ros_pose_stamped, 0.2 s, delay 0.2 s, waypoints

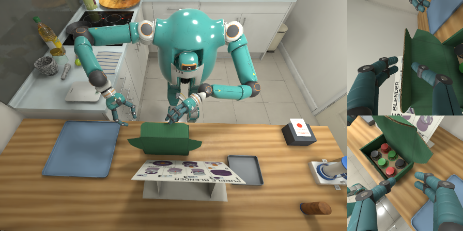R 497 -288 209, 39 47 -79, 77 -64 0, 40, tips 0 -29 146, 12 28 147, -12 28 147. L 532 -81 263, 70 -70 -13, -19 -1 -98, 28, tips 0 23 144, 12 -23 146, -12 -22 147. Base. Camera 889 -41 882, -53 -3 -85, -4 100 -1
right_pose: {position: {x: 0.4966, y: -0.2878, z: 0.2095}, orientation: {x: -0.857, y: -0.401, z: -0.292, w: 0.135}}
right_gripper: {position: 0.0397}
right_thumb: {thumb_x: 0.0000, thumb_y: -0.0289, thumb_z: 0.1457}
right_index: {index_x: 0.0115, index_y: 0.0280, index_z: 0.1466}
right_middle: {middle_x: -0.0115, middle_y: 0.0278, middle_z: 0.1468}
left_pose: {position: {x: 0.5315, y: -0.0815, z: 0.2631}, orientation: {x: -0.336, y: 0.672, z: -0.627, w: 0.209}}
left_gripper: {position: 0.0281}
left_thumb: {thumb_x: 0.0000, thumb_y: 0.0226, thumb_z: 0.1444}
left_index: {index_x: 0.0115, index_y: -0.0228, index_z: 0.1456}
left_middle: {middle_x: -0.0115, middle_y: -0.0224, middle_z: 0.1467}
base: {forward: 0.0000, left: 0.0000, turn_left: 0.000}

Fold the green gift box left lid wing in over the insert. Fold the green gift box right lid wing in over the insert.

right_pose: {position: {x: 0.4963, y: -0.2873, z: 0.2087}, orientation: {x: -0.858, y: -0.401, z: -0.292, w: 0.135}}
right_gripper: {position: 0.0394}
right_thumb: {thumb_x: 0.0000, thumb_y: -0.0287, thumb_z: 0.1457}
right_index: {index_x: 0.0115, index_y: 0.0278, index_z: 0.1466}
right_middle: {middle_x: -0.0115, middle_y: 0.0276, middle_z: 0.1468}
left_pose: {position: {x: 0.5142, y: -0.0540, z: 0.2680}, orientation: {x: -0.420, y: 0.664, z: -0.598, w: 0.160}}
left_gripper: {position: 0.0401}
left_thumb: {thumb_x: 0.0000, thumb_y: 0.0291, thumb_z: 0.1455}
left_index: {index_x: 0.0115, index_y: -0.0278, index_z: 0.1466}
left_middle: {middle_x: -0.0115, middle_y: -0.0281, middle_z: 0.1471}
base: {forward: 0.0001, left: 0.0004, turn_left: -0.001}
